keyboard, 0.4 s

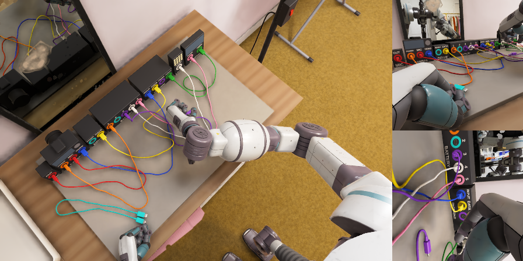R -33 1007 423, 33 67 67, -89 -2 46, 13, tips 22 34 153, 23 81 155, 9 54 93. L -187 1101 -31, 29 82 49, 53 29 -80, 0, tips 46 -81 126, 29 -56 79, 8 -50 80. Base. Camera 1095, 0 95 31, 100 0 0

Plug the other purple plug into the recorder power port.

R> a1 f17 w1 i1 e13 l1 x1 L> middle 0 1 0
